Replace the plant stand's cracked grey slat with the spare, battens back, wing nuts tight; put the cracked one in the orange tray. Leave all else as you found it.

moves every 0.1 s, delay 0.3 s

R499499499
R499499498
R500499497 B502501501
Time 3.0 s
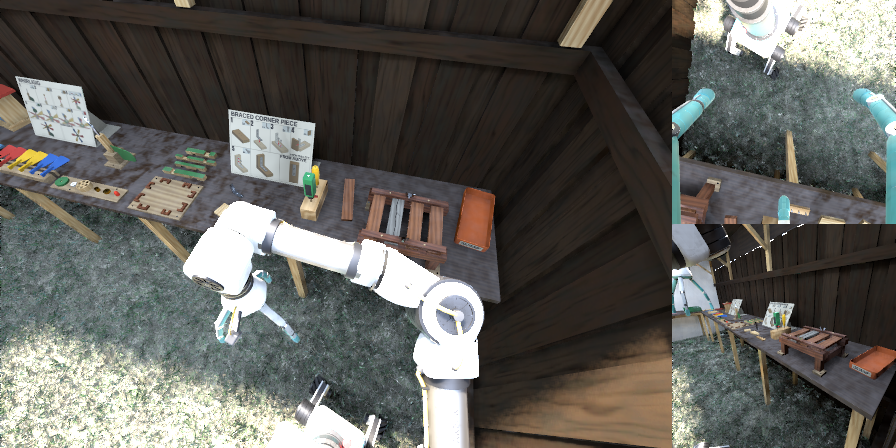C555 R457663298500600500413500549175t500404700i583548700m417548700e543609286

R501499495 B504502502
R501500494500501500500 B505503502
R501500492 B506504503
R501499489 B508505504
R501499488500501500500 B510506504
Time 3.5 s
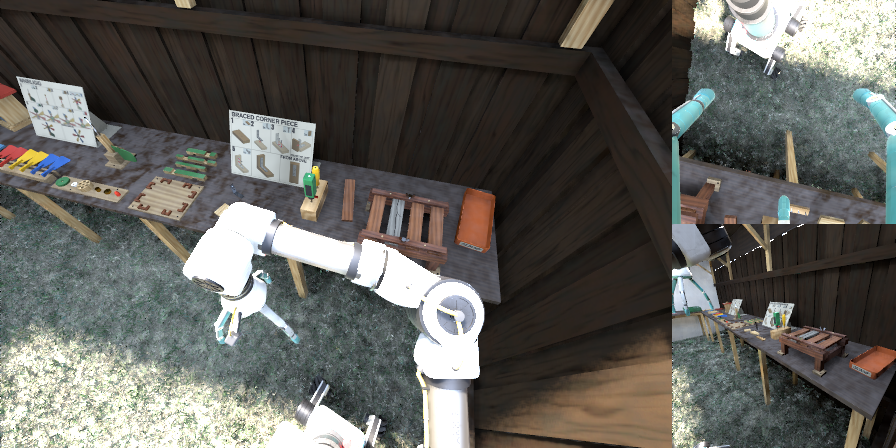C555 R457663298500600500413500549175t500404700i583548700m417548700e543609287

R502500486 B511506505
R502500484500501500500 B512506506
R502500482500501499500 B512507506
R503499482500502499500 B513508506
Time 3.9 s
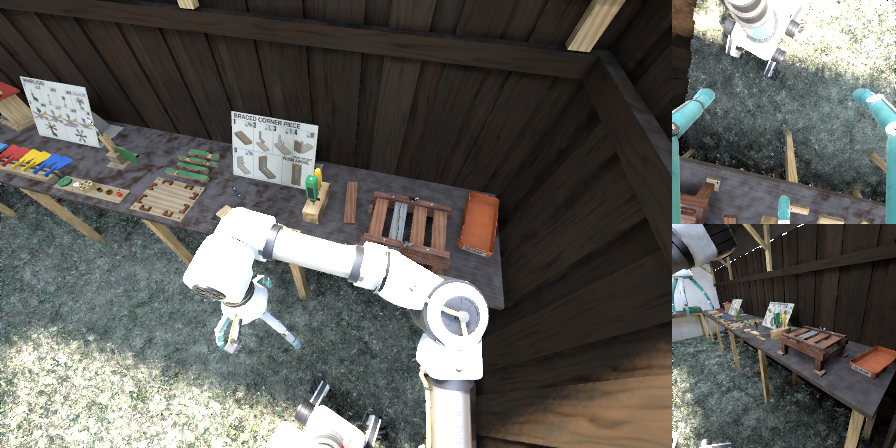C555 R458663294500600500414500550175t500404700i583548700m417548700e545608287

R502499482 B513508506
R502499482500502500500 B514508506
R503499481 B514508506
R503499481500502500500 B513508506
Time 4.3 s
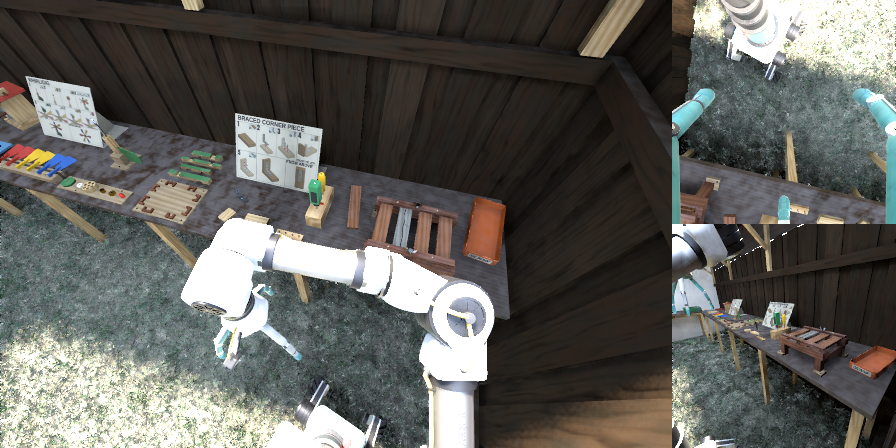C554 R459663288500600500415500552175t500404700i583548700m417548700e546607287

R503500481 B513507506
R502500481499501500500 B513507506
R502500483499501500500 B511507506
R502499485 B510506505
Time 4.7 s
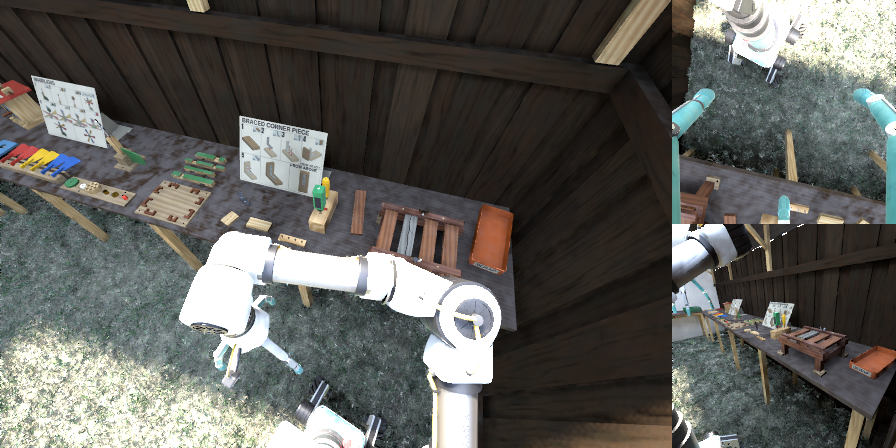C555 R460663282500600501416500554175t500404700i583548700m417548700e548606285

R500499486500501500500 B509505504
R502499488 B508505504
R502500490500501500500e504496497 B507504503
R500499492 B505503502
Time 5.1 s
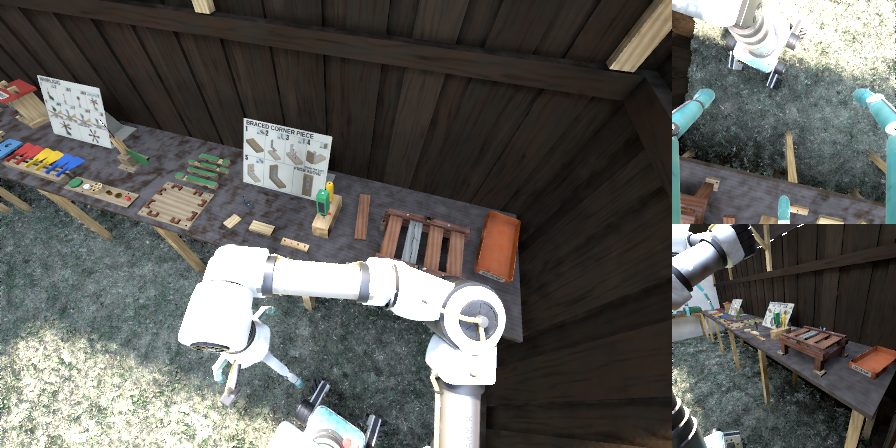C555 R462663276500600500416500555175t500404700i583548700m417548700e549606285

R500499494 B503502502
R500499495
hold
hold
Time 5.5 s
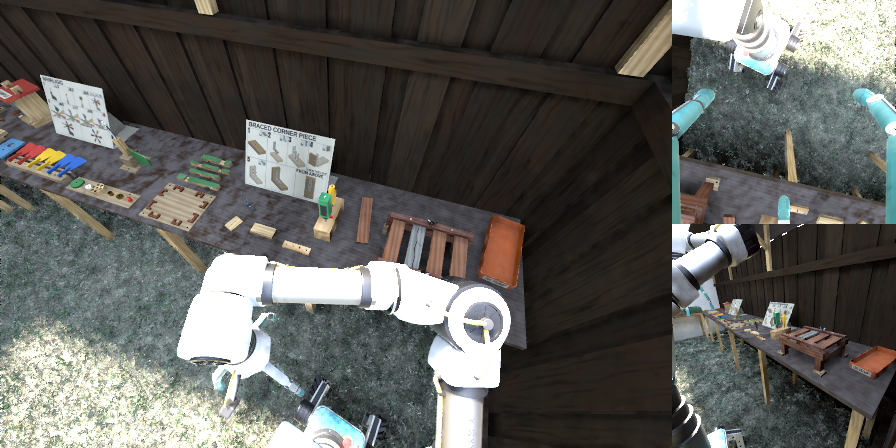C555 R462663273500600500417500556175t500404700i583548700m417548700e549604283

hold
hold
R503500502500502500500t500503500i497499500m503499500
R507501507500505500500t500509500i492496500m508496500
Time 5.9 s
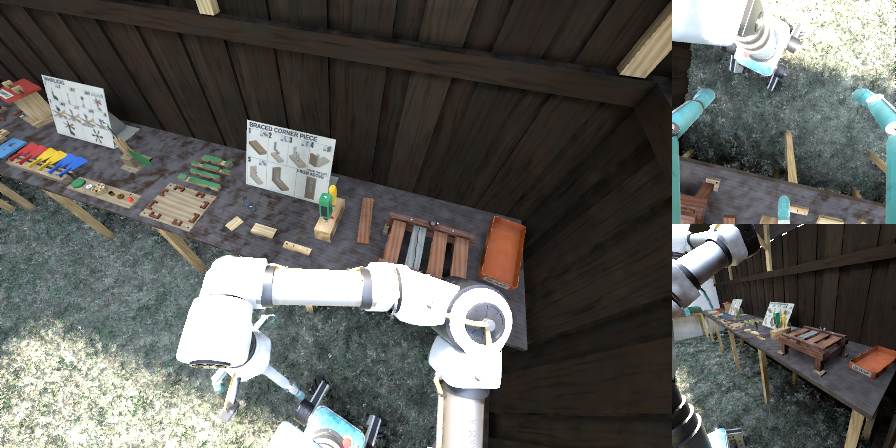C555 R462663273500600500417500556175t500404700i583548700m417548700e550604283

R515502515500510500500t500512500i490494500m510494500
R523503523500515500500t500511500i491494500m509494500
R533505532500521500500t500511500i491494500m509494500
R541506539500525500500t500511500i491495500m509495500e543506493
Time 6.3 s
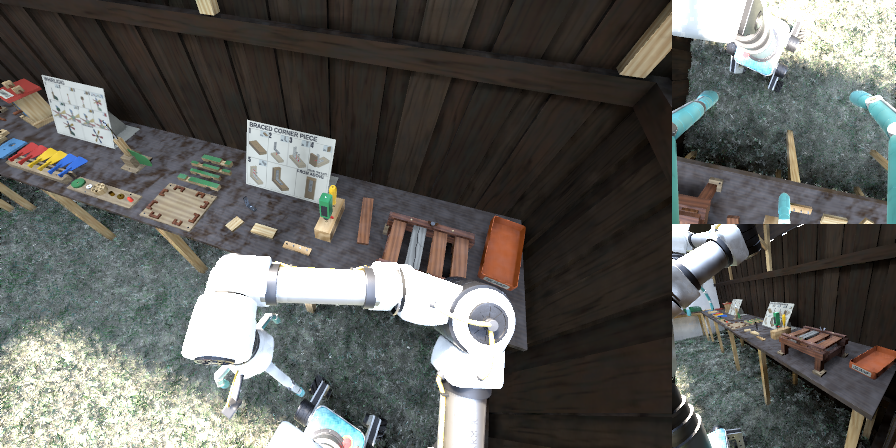C555 R465664275500600500420500560162t500413700i575544700m425544700e552605283

R545507544500528500500t500511500i490495500m509495500
R547507546500529499500t500511500i490495500m510495500
R548508547500530499500t500511500i490494500m510495500
R548508547500530499500t500511500i491494500m510494500e535507489
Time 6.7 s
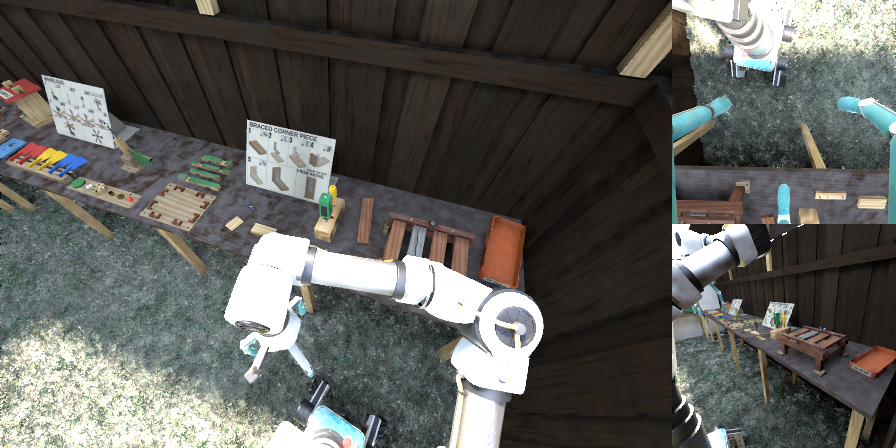C555 R477666288499600500439500580134t500427700i564537700m436537700e565607281

R548508547501530499500t500511500i490494500m510494500
R547507547501530499500t500511500i490494500m510494500
R547507547501530500500t500511500i490494500m510494500
R547507547501530500500t500512500i490494500m510494500e523508491
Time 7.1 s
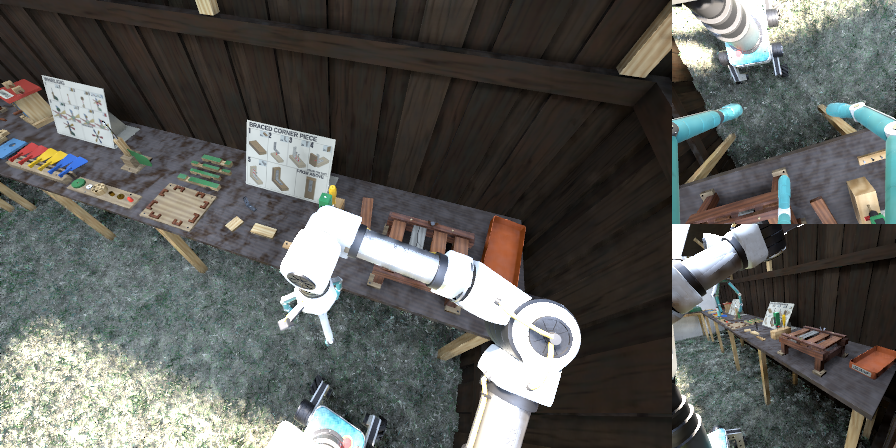C555 R494669305500600499471501596105t500442700i551530700m449530700e578610278

R547508547500530499500t500512500i490494500m510494500e518507493
R547507547500530499500t500512500i489494500m510494500e514507495
R547507547501530499500t500512500i489494500m510494500e511507497
R547508548501532499500t500512500i489494500m511494500e509509499
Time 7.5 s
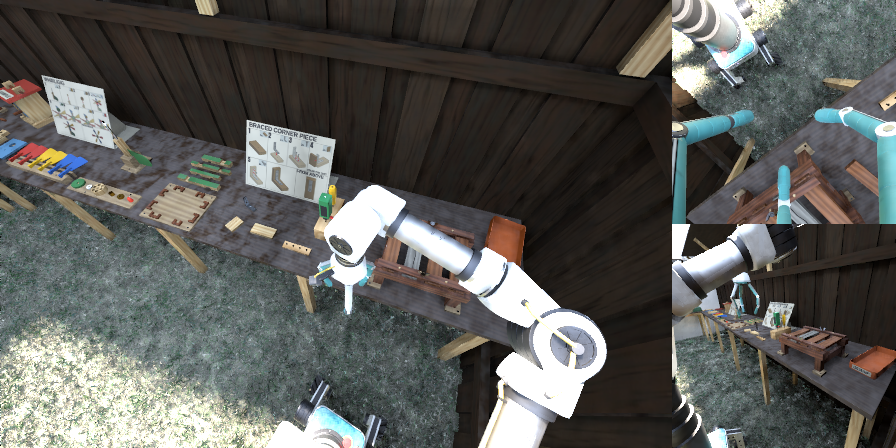C555 R511672321499600499507501600075t500457700i539522700m461522700e585612275

R547508547501537499500t500503499i496498499m504498499e505506500
R546508547501544499500t500508498i491495498m510494498
R544508544501551499500t500502500i497498500m503498500
R541508541501557499500t500504500i496498500m504498500
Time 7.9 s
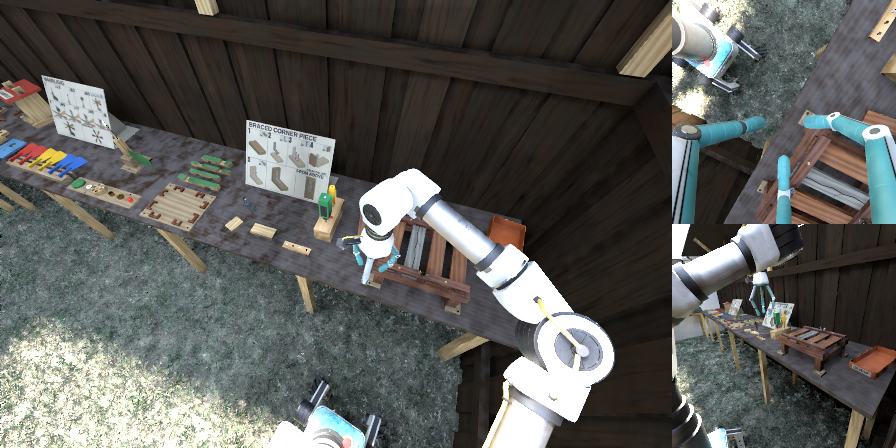C555 R527675338500600499545501589048t500471700i526515700m473516700e588615275

R535508535501561499500t500498501i501501501m499501501
R530507530501563499500
R526506526501563499500
R524506524501563499500
